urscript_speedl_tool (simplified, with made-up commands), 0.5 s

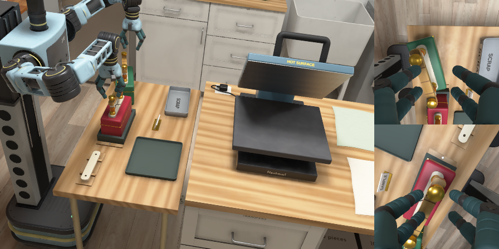R -229 874 1293, 0 100 0, -95 0 -32, 36, tips 19 -26 131, 19 26 131, -19 26 131, -19 -26 131. L -182 836 1638, 0 100 0, 99 0 -13, 44, tips 19 30 131, 19 -30 131, -19 -30 131, -19 30 131. Base. Camera 1090, 5 61 79, 100 -9 0

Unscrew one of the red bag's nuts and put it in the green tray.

right: speedl(in_tool([0.012, -0.029, 0.009, 0.00, 0.00, 1.67]), a=5)
right: rq_move(173)
right: set_thumb([0.000, 0.000, 0.000])
right: set_index([0.000, 0.000, 0.000])
right: set_middle([0.000, 0.000, 0.000])
right: set_ring([0.000, 0.000, 0.000])
left: speedl(in_tool([0.000, 0.000, 0.000, 0.00, 0.00, 0.00]), a=5)
left: rq_move(155)
left: set_thumb([0.000, 0.000, 0.000])
left: set_index([0.000, 0.000, 0.000])
left: set_middle([0.000, 0.000, 0.000])
left: set_ring([0.000, 0.000, 0.000])
set_base([0.000, 0.000, 0.000])
